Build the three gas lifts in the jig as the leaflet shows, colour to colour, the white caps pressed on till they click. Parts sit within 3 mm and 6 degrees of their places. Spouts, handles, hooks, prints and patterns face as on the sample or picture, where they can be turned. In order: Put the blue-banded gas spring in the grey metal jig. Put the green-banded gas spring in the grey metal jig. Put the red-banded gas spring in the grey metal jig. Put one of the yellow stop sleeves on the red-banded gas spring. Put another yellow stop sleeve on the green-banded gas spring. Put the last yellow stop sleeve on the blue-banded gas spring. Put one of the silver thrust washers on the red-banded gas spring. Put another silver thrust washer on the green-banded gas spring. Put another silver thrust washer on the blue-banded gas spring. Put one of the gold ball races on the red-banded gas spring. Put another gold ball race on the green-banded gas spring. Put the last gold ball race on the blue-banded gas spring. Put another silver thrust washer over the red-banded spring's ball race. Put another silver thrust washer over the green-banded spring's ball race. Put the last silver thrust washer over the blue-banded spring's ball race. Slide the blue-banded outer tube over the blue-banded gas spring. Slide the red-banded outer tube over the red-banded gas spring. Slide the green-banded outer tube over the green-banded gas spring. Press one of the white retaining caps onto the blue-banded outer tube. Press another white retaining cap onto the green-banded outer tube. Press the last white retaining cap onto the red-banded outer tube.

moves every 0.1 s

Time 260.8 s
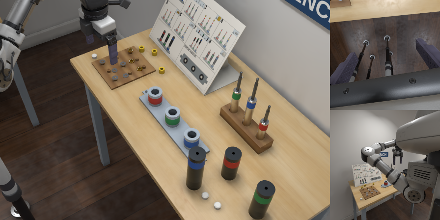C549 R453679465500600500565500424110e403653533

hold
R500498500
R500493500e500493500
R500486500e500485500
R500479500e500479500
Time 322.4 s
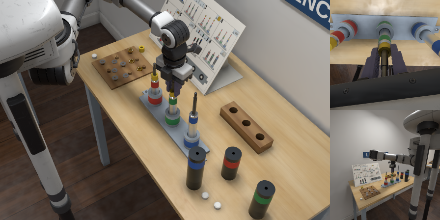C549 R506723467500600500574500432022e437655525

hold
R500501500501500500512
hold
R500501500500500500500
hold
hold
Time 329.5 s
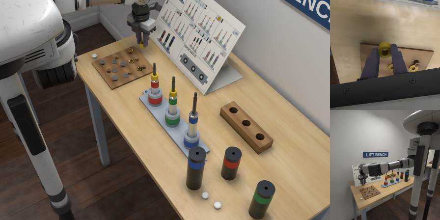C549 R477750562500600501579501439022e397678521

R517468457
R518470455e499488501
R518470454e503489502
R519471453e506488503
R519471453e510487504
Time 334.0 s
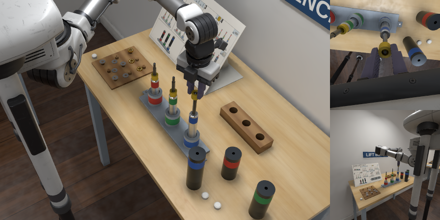C549 R522700442500600500579500439022e466645514

R500505500
R500503500
hold
hold
hold
R500507500
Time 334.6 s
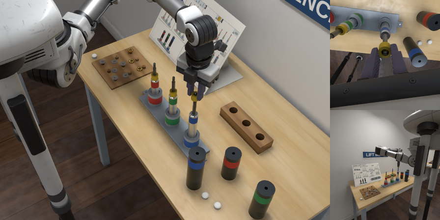C549 R522701442500600500579500439022e466645514

R500515500
R500521500
R500522500
R500523500
R500523500
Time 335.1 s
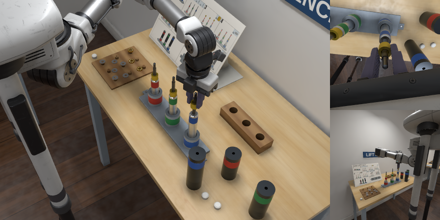C549 R522711443500600500579500439022e467650515

R500520500
R500516500
R500508500
hold
R500501500
hold
R500501500500500500512
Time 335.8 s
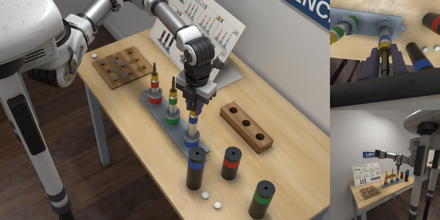C549 R522718443500600500579500439022e468653515

hold
hold
hold
hold
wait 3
R500488500
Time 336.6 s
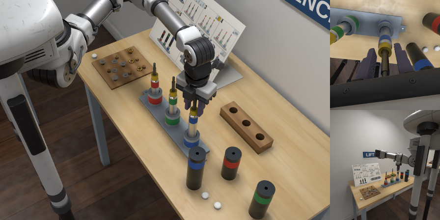C549 R522718443500600500579500439034e468653515

R500475500
R500461500
R499454501
R497457503
R492466507
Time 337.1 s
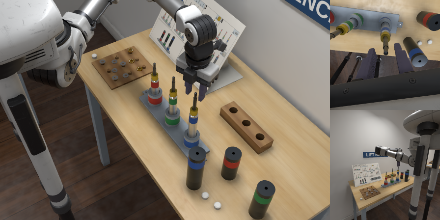C549 R521699443501600500579500439034e465644514

R482480517
R471492527500501500500
R463501534
R460504536500501501500
R459507537500501501500
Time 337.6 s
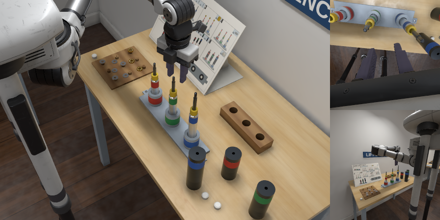C549 R508694455501600500579499438034e444645522

R458509538
R458512539500501500500
R459514538
R460517538500501501500e431517493
R461519538501501501500e430507486
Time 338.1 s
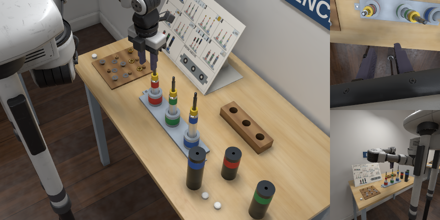C549 R484701476501600500578499437034e408656524

R463523538501502501500e434511482
R467526538
R471530538500501500500
R474533539
R478535539500501500500
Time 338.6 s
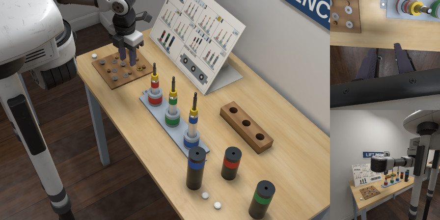C549 R467716496500600500576500435034e378666513

R481537539
R482538539501501500500
R482538539501501500500
R482538539
R483538539501501501500
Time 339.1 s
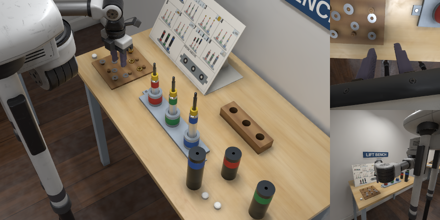C549 R457736517500600500575500434034e367675504

R483537538e493515492
R484534535501501500500
R488526527
R492517518500501500500
R497509509
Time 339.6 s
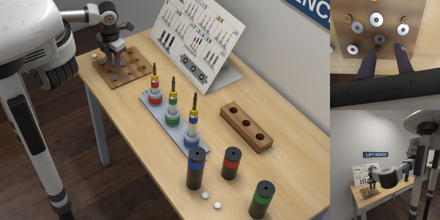C549 R449751532500600500574500433034e365681501

R499503503
hold
hold
R500507502501504500500
R500514505500508500500
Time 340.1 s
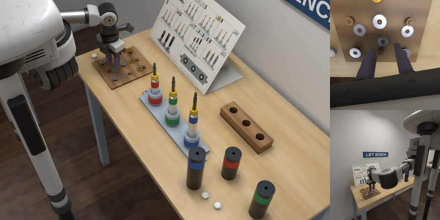C549 R449754534499600501571501430034e366682501

R500518504500507500500
R500517502
R500515501e501510498
R500512501
R499508500500500500500
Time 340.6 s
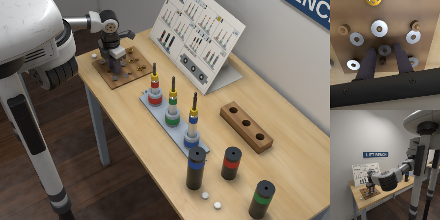C549 R449762535499600500568501427034e367685501

hold
R500501500500500500466
hold
hold
hold
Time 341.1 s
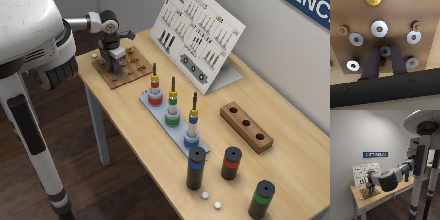C549 R449762535500600500568501427021e367686501

hold
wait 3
R500490500
R500479499
R503469496
R509464492e502486505
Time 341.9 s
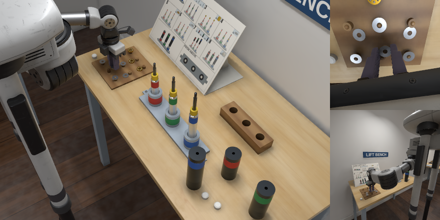C549 R449754534500600501568501427021e366682502

R517461484e506488508
R524460477
R529461473
R531463471
R531465471
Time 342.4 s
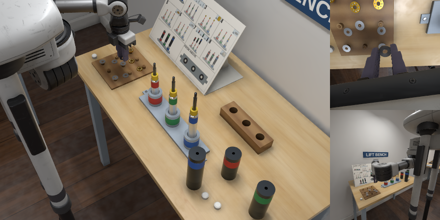C549 R460736524500600501568501427021e373674508

R531465471
R531465471
R531466470
R532467469e538486519
R532470469
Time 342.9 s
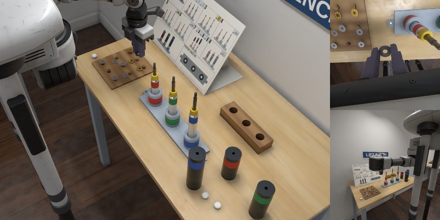C549 R479716507500600501568501427021e389665518

R531479470
R529489472
R524497477
R517500483
R509501491
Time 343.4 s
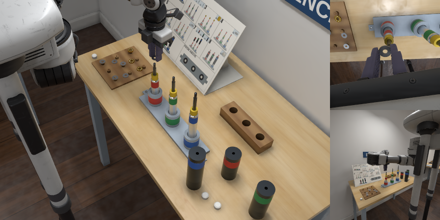C549 R492710494500600500568501427021e408660524

hold
hold
hold
hold
hold
R498502499
